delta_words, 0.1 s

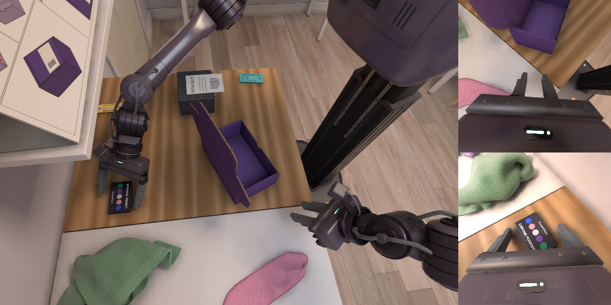R -266 653 207, -24 69 -68, -94 0 34, 97. L 189 574 149, -45 81 37, 71 7 70, 30. Base. Camera 668, 3 88 47, 100 -4 0

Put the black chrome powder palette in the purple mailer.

R down 1 tipaway 0 close 33 L right 0 B500500500
